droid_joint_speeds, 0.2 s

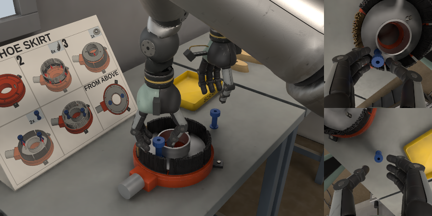R joints 126 32 -125 131 -60 14 -138, 401 -154 114, -1 -1 -100, 78 -63 0, 38, tips 0 -29 145, 23 27 146, 0 27 147, -23 27 147. L joints 124 17 -128 118 -51 16 -151, 448 80 93, 1 -1 -100, -92 -39 -1, 34, tips 0 27 145, 23 -25 146, 0 -25 146, -23 -25 147. Torso joints 730. Base. Camera 121 671 593, 40 -75 -53, -88 -48 0

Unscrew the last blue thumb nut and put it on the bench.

[0.00, 0.00, 0.00, 0.00, 0.00, 0.00, 0.00, 0.70, 0.000, 0.000, 0.000, 0.000, 0.000, 0.000, 0.000, 0.000, 0.000, 0.000, 0.000, 0.000, 0.04, -0.04, -0.08, -0.02, 0.11, 0.04, -1.01, 0.72, 0.000, 0.000, 0.000, 0.000, 0.000, 0.000, 0.000, 0.000, 0.000, 0.000, 0.000, 0.000, 0.000, 0.000, 0.000, 0.00]
